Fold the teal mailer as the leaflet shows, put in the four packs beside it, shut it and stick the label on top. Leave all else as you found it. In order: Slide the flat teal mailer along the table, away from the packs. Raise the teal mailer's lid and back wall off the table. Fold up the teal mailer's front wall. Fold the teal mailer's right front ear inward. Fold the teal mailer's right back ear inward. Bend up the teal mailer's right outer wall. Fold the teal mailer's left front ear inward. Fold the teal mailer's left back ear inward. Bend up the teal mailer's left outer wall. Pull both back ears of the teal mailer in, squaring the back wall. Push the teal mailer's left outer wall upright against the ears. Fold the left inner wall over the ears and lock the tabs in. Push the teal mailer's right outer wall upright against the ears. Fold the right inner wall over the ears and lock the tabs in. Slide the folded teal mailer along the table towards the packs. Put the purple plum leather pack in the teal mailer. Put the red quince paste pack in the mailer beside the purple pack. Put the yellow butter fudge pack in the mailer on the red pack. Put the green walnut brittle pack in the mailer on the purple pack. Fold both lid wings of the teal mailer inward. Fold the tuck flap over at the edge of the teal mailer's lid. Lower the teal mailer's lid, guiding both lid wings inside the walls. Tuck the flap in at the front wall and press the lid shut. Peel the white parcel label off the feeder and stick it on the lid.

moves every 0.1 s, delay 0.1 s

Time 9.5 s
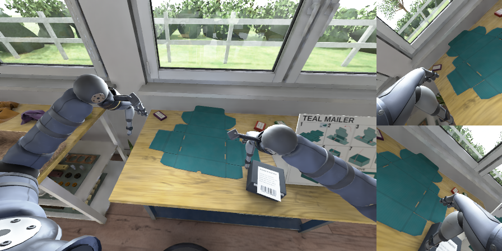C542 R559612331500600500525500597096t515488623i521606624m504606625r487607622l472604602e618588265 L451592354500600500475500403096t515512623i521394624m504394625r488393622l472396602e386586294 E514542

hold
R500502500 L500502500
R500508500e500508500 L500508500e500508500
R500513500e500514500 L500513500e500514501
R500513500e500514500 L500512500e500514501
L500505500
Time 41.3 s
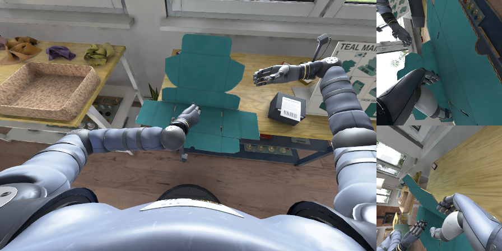C559 R578596365408509463472550582047t515516625i521578625m504578625r488578621l472580609e613586284 L497626337464559572409495458076t515499624i521408626m504408625r488406622l473405607e414604295 E503559

Lt500487500i500511500m500512500r500512500l500510502
Lt500486500i500511500m500512500r500512500l500512501
Lt500488500i500512500m500512500r500512500l500513500
Lt500498500i500501500m500501500r500506500l500506500
Lt501488498i500507499m500503499r500506500l500505500
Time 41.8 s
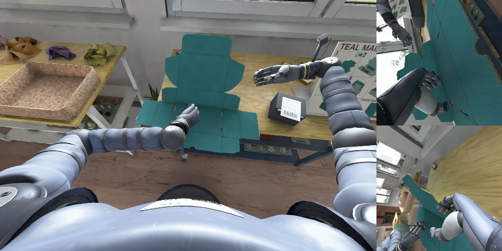C559 R578596365408509463472550582047t515516625i521578625m504578625r488578621l472580609e613586284 L497626337464559572409495458044t515482624i521422626m504424625r488423622l473422609e414604295 E503559

Lt500498500i500505500m500503500
Lt500497500i500505500
Lt500498500i500502500m500501500
Lt501484497i499508498m500503499
Lt500497500i500503500m500501500
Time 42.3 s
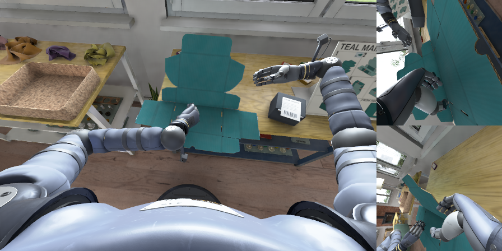C559 R578596365408509463472550582047t515516625i521578625m504578625r488578621l472580609e613586284 L497626337464559572409495458035t516477624i521427625m504427625r488427622l473424609e414604295 E503559

Lt499504501i500499501m500501501
Li500496501m500499501
hold
hold
B499500499
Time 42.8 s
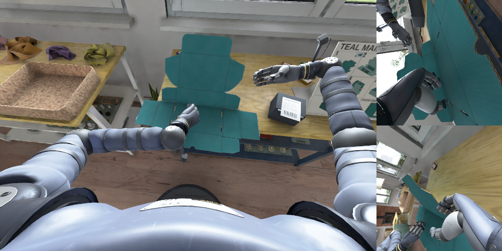C559 R578596365408509463472550582047t515516625i521578625m504578625r488578621l472580609e613586284 L497626337464559572409495458036t515478624i521428625m504427625r488427622l473424609e414604295 E503559

B490500495
B476500487
B464501481
B462501481
B471500488
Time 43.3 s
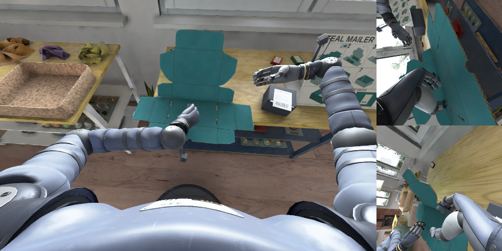C559 R578596365408509463472549582047t515516625i521578625m504578625r488578621l472580609e613586285 L497625338464559572409495458036t515478624i521428625m504427625r488427622l473424609e413604296 E503559

hold
hold
hold
hold
hold
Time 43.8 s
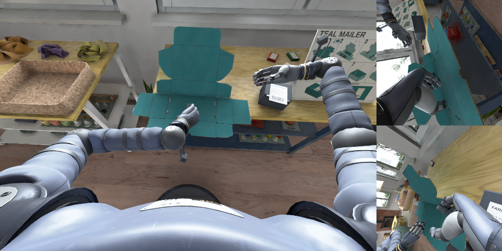C559 R578596365408509463472550582047t515516625i521578625m504578625r488578621l472580609e613586284 L497626337464559572409495458036t515478624i521428625m504427625r488427622l473424609e413604294 E503559

hold
hold
hold
hold
hold
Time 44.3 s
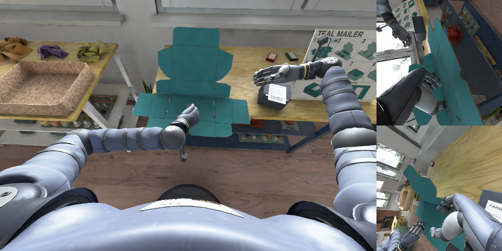C559 R578596365408509463472550582047t515516625i521578625m504578625r488578621l472580609e613586284 L497626337464559572409495458036t515478624i521428625m504427625r488427622l473424609e413604295 E503559

hold
Re495506502
Re490511503
Re487512504
Re486511505
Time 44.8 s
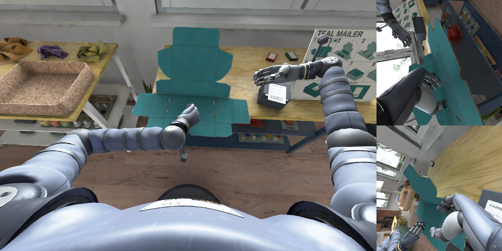C559 R578596365408509463472550582047t515516625i521578625m504578625r488578621l472580609e610589285 L497626337464559572409495458036t515478624i521428625m504427625r488427622l473424609e413604295 E503559

Re486510506
Re485510506
Re484509507
Re485507507
hold
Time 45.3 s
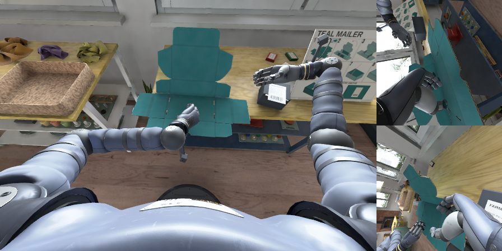C559 R578596365408509463472550582047t515516625i521578625m504578625r488578621l472580609e602594289 L497626337464559572409495458036t515478624i521428625m504427625r488427622l473424609e414604295 E503559

hold
hold
R497503494503500499500 L500500502497501500500
R494506488507500497500 L499500505494501499500
R489511479512500495500e498529475 L498499510489502498500
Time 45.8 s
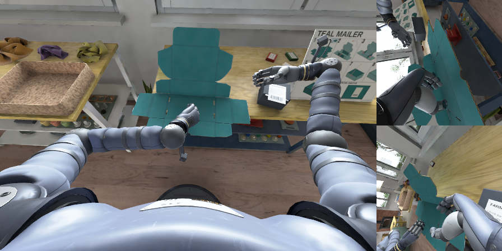C559 R577597363408512463473548584047t515516625i521578625m504578625r488578621l472580609e601596288 L497626338464562570409494459036t515478624i521428625m504427625r488427622l473424609e413604295 E503559

R485513472516500493500 L498498513485504497500
R483516468518500493500 L497498516483504497500
R483515467518500493500 L497498516482504497500
R482515466518499493500 L498499516481504496500
R482516467518499493500 L498499516481505496500
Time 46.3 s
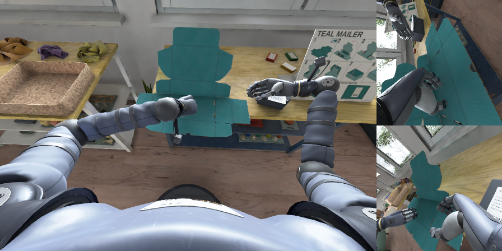C559 R569605348411534471478523595047t515516625i521578625m504578625r488578621l472580609e600612269 L496626345472581551406488468036t515478624i521428625m504427625r488427622l473424609e410597299 E503559

R481516467518499493500 L497499517481505496500
R480515468518500493500 L497499517481504496500
R477515469518500494500 L498500517481504497500
R474515470518500494500 L498500516481504497500
R472514471518500494500e472516458 L498500516481504496500
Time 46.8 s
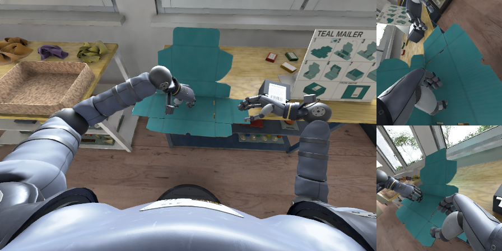C559 R556616330417555488479490597047t515516625i521578625m504578625r488578621l472580609e591626241 L495626354481596518403484482036t515478624i521428625m504427625r488427622l473424609e412589306 E503559

R472513472518500494500 L498501517481504496500
R472514472518501494500 L499502516482504497500
R472514471518501494500 L499503514485504497500
R472514470518500494500e480497449 L499508508490503498500
R472514472518500494500e493489449 L499513504495501499500
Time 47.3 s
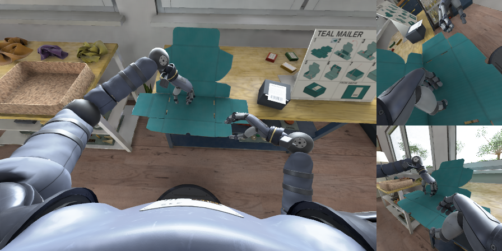C559 R541623315425565510477460589047t515516625i521578625m504578625r488578621l472580609e576629216 L495628360487599490401486493036t515478624i521428625m504427625r488427622l473424609e422587311 E503559

R473514478518500494500e496488456 L499516502498500500500
R475513486517500494500e497490468 L500516501
R478512496516500494500e499494483 L500514500
R480512506514501493500e496499494 L498515500
R481513511514501493500e497502501 L497515500i500497501m500496502
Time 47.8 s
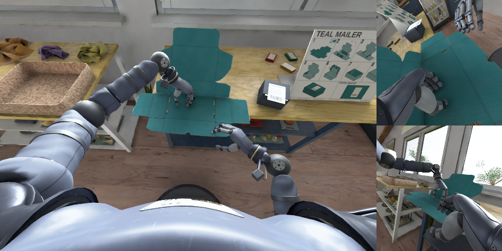C559 R530630310432567529472439575047t515516625i521578625m504578625r488578621l472580609e575625203 L495632362489599490401488494033t515478624i521430624m504431624r488428621l473424609e423588312 E503559

R481512512514500493500e501502504 Lm500494503
R482512512514500493500e499503505 Li500495502r500497501
R481512512514501493500e499503506 Lm499492504
R481513512514501493500e501503508 Li500494502
R482512513513500493500e498504509 Lm499491504r499497501
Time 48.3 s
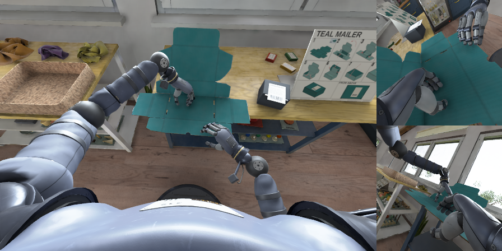C559 R520636317441565548464426557047t515516625i521578625m504578625r488578621l472580609e574626205 L496632362490599490401489494033t515478624i521430625m504431624r488428622l473424609e423588312 E503559

R485508517511500494500e499505515 Li501493501m499490503
R488503520508500496500e504506519
R493494519504500498500e506505519 Li501492501m499489504r500497500
R497485516e505503516 Lm499488504
R499476509e502502509
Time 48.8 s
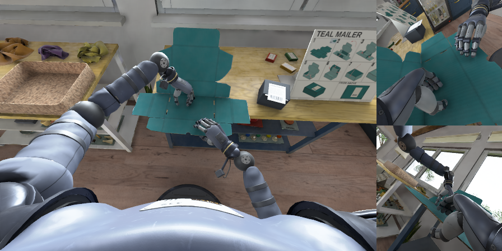C559 R514635326447562558458421545047t515515625i521578625m504578625r488578621l472580609e576629215 L495632362490599490401489494034t515479624i521429625m504430624r487426622l473424609e423589311 E503559

R499471504499501499500e495502504 Li501492501m499487504
R499469508497503497500t500502500e484505507 Li501491501r500499500
R499471514494505495500e477508515 Lm499486504
R500476521491507493500t499505499e471509526 Li501491502
R501480528489510492500e470509536 Lm499486505r499500500
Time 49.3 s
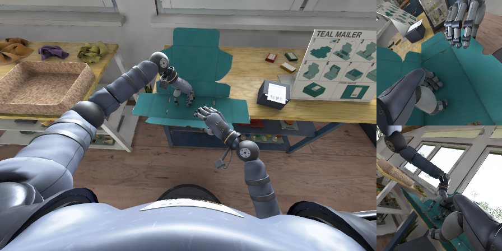C559 R513621330453568557456426552051t516512625i521578625m504578625r488578621l472580609e570631218 L495632362489599490401489494034t515479624i521429625m504430624r488425621l473424609e423588312 E503559

R502486532488511492500t499507499e478506543 Lm499485505r500501500
R502493534489510493500t499510499e490502546 Li501492501r500502500
R502501535493507495500t498512499e504499543 Lm498486504
R503506534496505497500t498512499e514497536
R502509527498503498500t497512500e516497525
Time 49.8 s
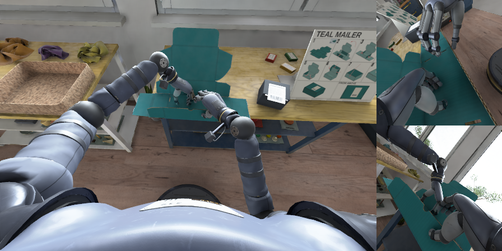C559 R515617347471582550459442571051t516512624i521578625m504578625r488578621l472580609e564633243 L495632362490599491401489493036t515479624i521427626m504428625r487427621l473424609e423588312 E503559

R502509519t497513500e513497514 Lm499485505
R501508510e508498506
Rt497509499e505499501
R500503498 Li501495500m500485504
R499500492500499500500t499508499i500496500m500496500r500496500l500497500e511500495
